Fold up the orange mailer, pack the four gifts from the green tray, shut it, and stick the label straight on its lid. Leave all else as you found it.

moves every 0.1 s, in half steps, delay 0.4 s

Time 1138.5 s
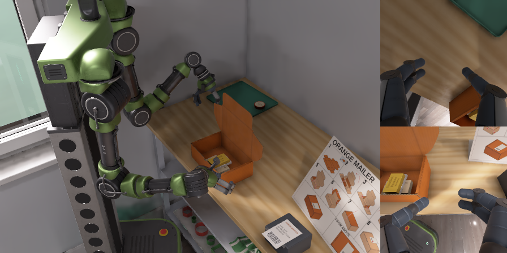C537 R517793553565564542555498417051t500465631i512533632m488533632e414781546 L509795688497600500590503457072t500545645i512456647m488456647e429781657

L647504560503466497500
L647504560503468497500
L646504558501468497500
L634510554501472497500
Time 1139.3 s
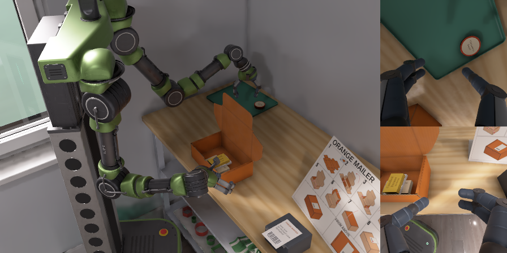C537 R517793553565564541555498417051t500465631i512533632m488533632e414780546 L558798709496600499600504494072t500545645i512456647m488456647e467766674

L513520506
hold
hold
hold
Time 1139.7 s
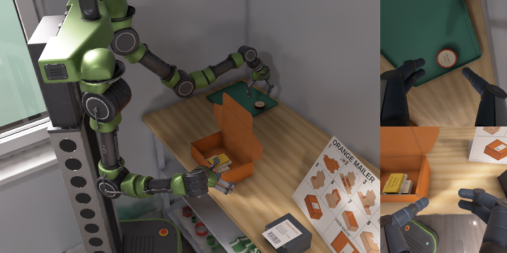C537 R517793553565564541555498417051t500465631i512533632m488533632e413780546 L570804714497600500600503501072t500545645i512456647m488456647e476759678

hold
L499520498
L499540498
L499554498
L497554499
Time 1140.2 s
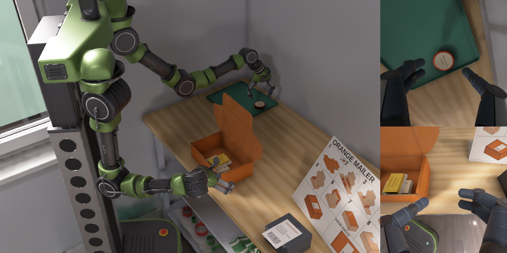C537 R517793553565564541555498417051t500465631i512533632m488533632e413780546 L570805714498600500600502501072t500545645i512456647m488456647e476759678

L497546499
L497538499
L497522499
hold
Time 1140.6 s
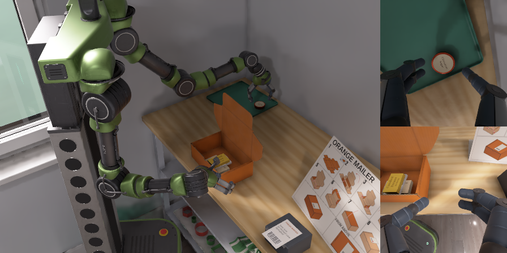C537 R517793553565564541555498417051t500465631i512533632m488533632e414780546 L571812714497600500600503501072t500545645i512456647m488456647e476759678

hold
hold
Lt500491501i500508500m500508500
Lt500487501i500511500m500512500
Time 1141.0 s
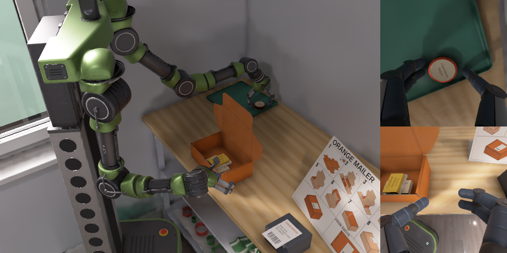C537 R517793553565564541555498417051t500465631i512533632m488533632e414780546 L571818714498600500600502501072t500545645i512456647m488456647e475759677

Li500512500m500512500
Lt500498500i500501500m500501500
Lt500494499i500505499m500505499
Lt500489497i500508498m500508498
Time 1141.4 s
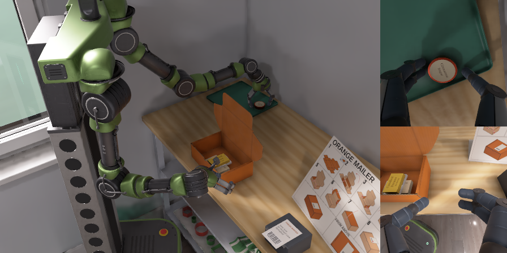C537 R517793553565564542555498417051t500465631i512533632m488533632e414780546 L571817714498600500600502501062t500541646i512462647m488461647e475759677

Lt500484497i500512498m500512498
L497502499t500486497
Li500511498m500511498
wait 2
L495462498
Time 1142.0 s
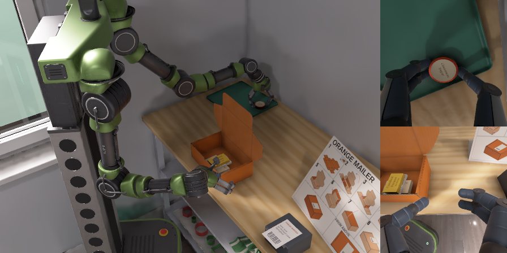C537 R517793553565564542555498417051t500465631i512533632m488533632e414780546 L571818714498600500600502501048t500533645i512468646m488468646e475759677

L490426497
L483398494500502500500
L464402486500506500500
L433420473500514500500
L399444459499520503500
L370464444499528503500
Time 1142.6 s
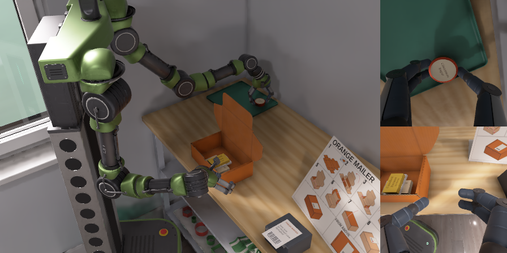C537 R517793553565564541555498417051t500465631i512533632m488533632e414780546 L570809714498600500600502501048t500533645i512468646m488468646e475760677

L352478437499532503500
L344486433499534503500
L339488433499534503500
L339490431499536503500
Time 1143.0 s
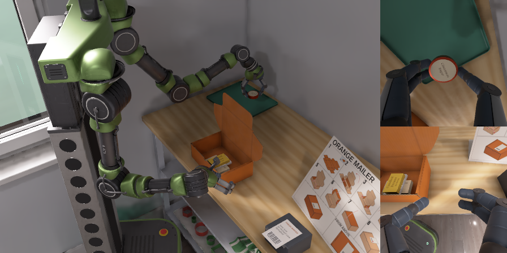C537 R517793553565564542555498417051t500465631i512533632m488533632e413780546 L555798708498600501600502491048t500533645i512468646m488468646e464768673

L339492431499536503500
L341492430499536503500
L342490428499536503500
L353490419499542503500
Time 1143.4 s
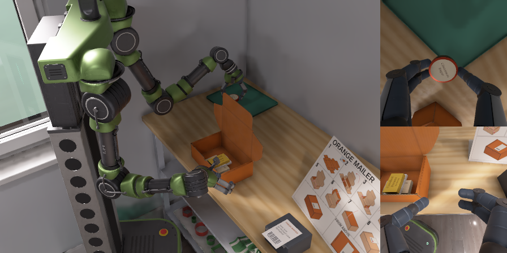C537 R517793553565564542555498417051t500465631i512533632m488533632e414780546 L529795697498600501596502472048t500533645i512468646m488468646e445777665

L367492405499548503500
L389494385499558503500
L410496366499564503500
L439496354498564501500
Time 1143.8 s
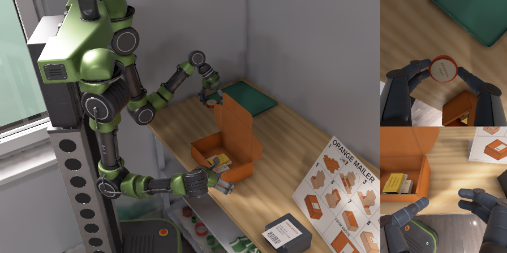C537 R517793553565564542555498417051t500465631i512533632m488533632e414780546 L503794685498600502588502452048t500533645i512468646m488468646e424781654

L467498349498558501500
L506498349498544501500
L538500349498528501500
L567500350
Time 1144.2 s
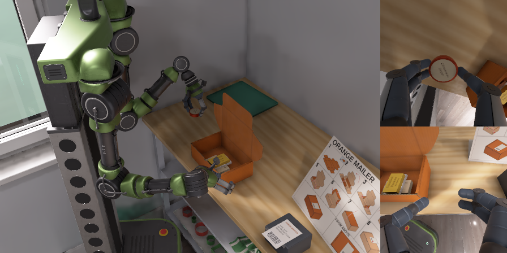C537 R517793553565564542555498417051t500465631i512533632m488533632e414781546 L487793664499600503566503425048t500533645i512468646m488468646e407780647

L581500349
L588500348
L589502350
L583510363
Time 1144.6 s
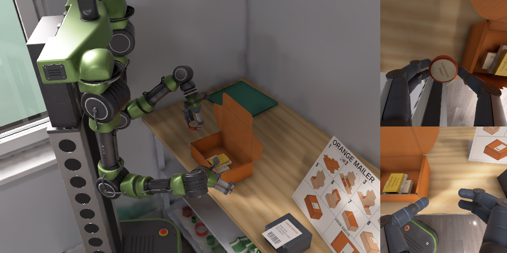C537 R517793553565564541555498417051t500465631i512533632m488533632e414780546 L491793639499600504550504413048t500533645i512468646m488468646e409780652

L573524380
L552552419
L529576454
L512574482497500499500
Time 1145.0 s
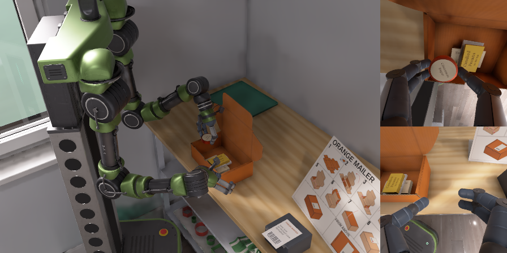C537 R517793553565564541555498417051t500465631i512533632m488533632e414780546 L506794615498600504549504413048t500533645i512468646m488468646e427781650

L502558495
hold
L500514500
hold
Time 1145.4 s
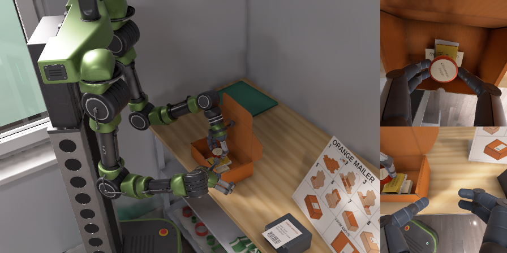C537 R517793553565564542555498417051t500465631i512533632m488533632e414780546 L513804604498600503549504413048t500533645i512468646m488468646e431780648

L498502501
hold
hold
Rt500499502i500501502m500501502
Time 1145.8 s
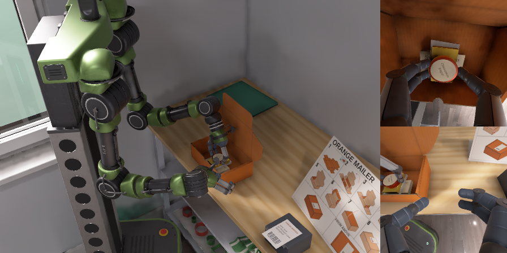C537 R517793553565564542555498417051t500465631i512533632m488533632e414780546 L513807604499600503549503413048t500533645i512468646m488468646e430781648

Rt500489509i500510509m500510509
Rt500474515i500525515m500525515
Rt500465513i500533513m500533513
Rt500471507i500529507m500529507
Rt500484501i500517501m500517501
Rt500493499i500508499m500508499
hold
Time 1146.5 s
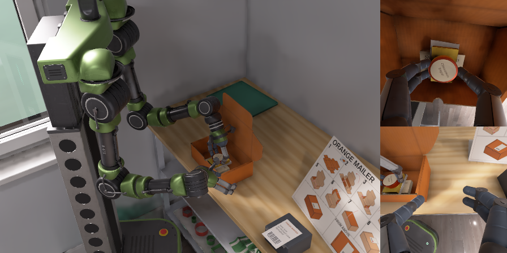C537 R517793553565564542555498417097t500442645i512556646m488556646e414780546 L513807604499600502549503413048t500533645i512468646m488468646e430781649

hold
Rt500508500i500491500m500492500 Lt500494499i500505499m500505499
Rt500512500i500488500m500488500 L497502499t500499500i500501500m500501500
Rt500511500i500488500m500488500 L496500500t500502500i500498500m500498500
Rt500510500i500489500m500489500 L496494500t500503500i500497500m500497500
